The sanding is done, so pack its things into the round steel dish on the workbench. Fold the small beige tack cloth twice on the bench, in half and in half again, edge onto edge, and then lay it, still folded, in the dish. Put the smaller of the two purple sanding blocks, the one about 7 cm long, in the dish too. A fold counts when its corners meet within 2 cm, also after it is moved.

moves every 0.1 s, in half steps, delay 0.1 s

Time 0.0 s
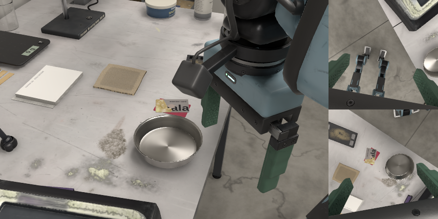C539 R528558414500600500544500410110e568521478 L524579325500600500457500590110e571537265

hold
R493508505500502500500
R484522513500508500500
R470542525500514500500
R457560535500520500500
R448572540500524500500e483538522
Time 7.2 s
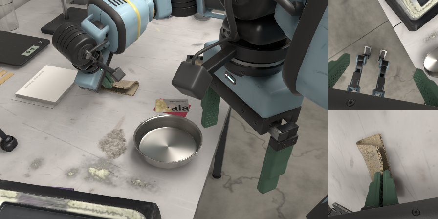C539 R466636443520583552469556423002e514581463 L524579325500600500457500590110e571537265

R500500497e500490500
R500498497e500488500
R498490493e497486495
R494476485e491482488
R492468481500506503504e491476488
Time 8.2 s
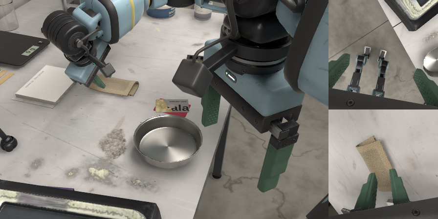C539 R465629438523586545453551428022e512573461 L524579325500600500457500590110e571537265

R501494506493532512500
R502496507493534512500
R502496507494534513500
R502496504494532513500
R502496504494532513500
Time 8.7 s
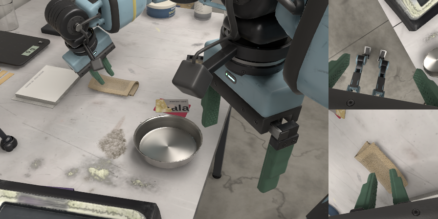C539 R465628440524591533427540445022e515573465 L524579325500600500457500590110e571537265

R501498506493532512500
R501498508492532514503
R501496506493532515500
R501496506494532513500
R501496506493532512500
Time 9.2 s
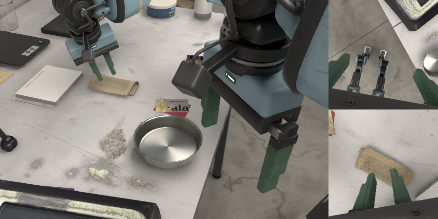C539 R465627442520596520409526468025e520573471 L524579325500600500457500590110e571537265

R499496507493532512500
R499496507494534513500
R501496506494534513500
R501496506494532513500
R499496507493532512500
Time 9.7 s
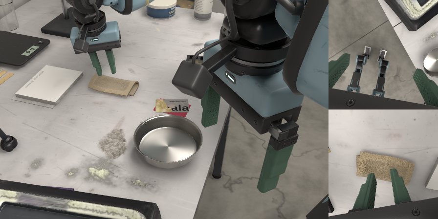C539 R465626443513599509401513498025e525574476 L524579325500600500457500590110e571537265

R498494506492532514500
R499494507494530513500
R499496507496530512500
R499498504495522509500
R499498502496510505500
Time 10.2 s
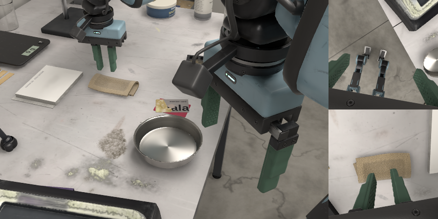C539 R465625445503600502403502524025e531574481 L524579325500600500457500590110e571537265

hold
R500500500
hold
R508506499502500501500
R521514493503500505500
R536526490503500510500
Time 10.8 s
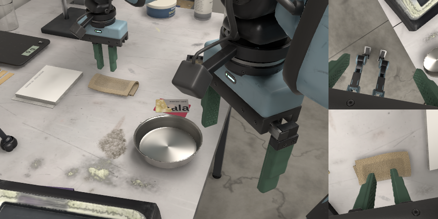C539 R465625446500600500405500532025e533574483 L524579325500600500457500590110e571537265

R554538487503500515500
R560546486505500517500
R552546485504500514500
R534542489501500508500
R517536495500500503500
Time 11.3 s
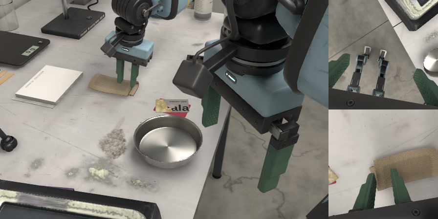C539 R479635442487599505406486532025e544575489 L524579325500600500457500590110e571537265

R506526499
R500512500
hold
hold
hold
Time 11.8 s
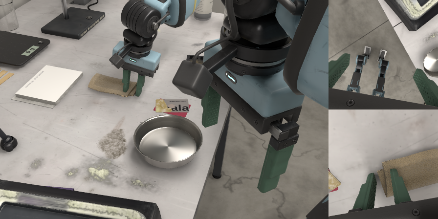C539 R481641442485599505406484532025e545575490 L524579325500600500457500590110e571537265

R497500500500500497494
R493500502499500494488
R492500504495500483500
R495500503490500471496
R493500502489500466500
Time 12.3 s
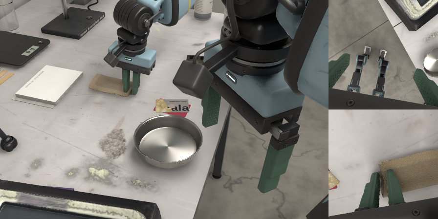C539 R480640442494600502405494532010e543575489 L524579325500600500457500590110e571537265

R493500502489500466495
R493500502489500469495
R495500503491500473500
R496502502495500483500e479496488
R497500500
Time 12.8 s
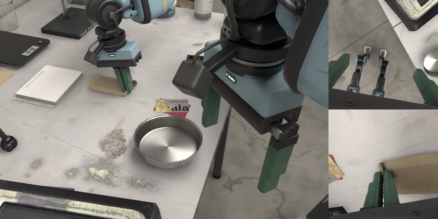C539 R478640442522597492408524531004e534576483 L524579325500600500457500590110e571537265

R495486503502500504490
R491472505504500508500
R482460506504500511500
R475454509504500511500
R466458511502500507500
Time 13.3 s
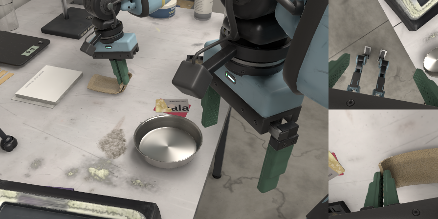C539 R475633443517598494407518531004e533575483 L524579325500600500457500590110e571537265

R460466515
R460478515500500497500
R467488510498500493500
R481494505
hold
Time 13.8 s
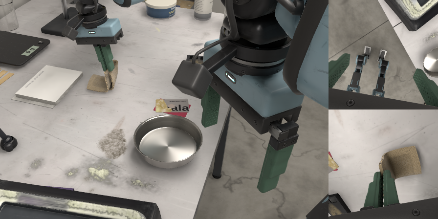C539 R466626447518598493407519531004e528574479 L524579325500600500457500590110e571537265

hold
R502500501
R499502502500500497500
R490504503498498493500
R479508504497496488500
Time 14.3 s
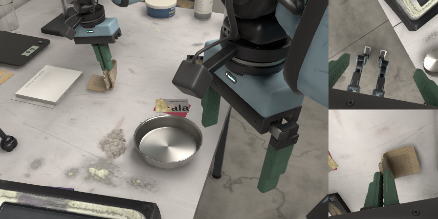C539 R465626447520598493407521531004e527574478 L524579325500600500457500590110e571537265

R468512508496494482500
R463516509495492478500e441496436
R463524509495494481500e445502431
R468528508497496488500
R481532508499498492500
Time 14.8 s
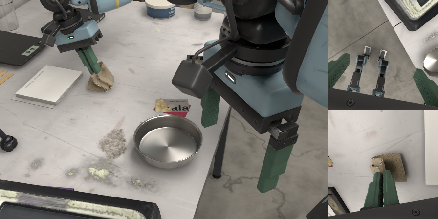C539 R456631449536593490411537525004e514574464 L524579325500600500457500590110e571537265

R485528506499500494514
R492516504
R497504500
R499496502
R497492500
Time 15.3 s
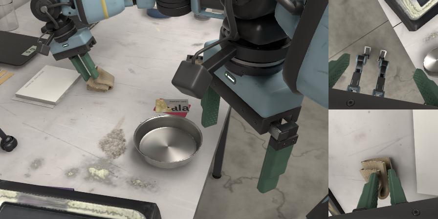C539 R454635450539591490412541524018e509577455 L524579325500600500457500590110e571537265

R492480501
R486468504500502500509
R485466503503512502500
R489472504506522502511
R495484503508530503500
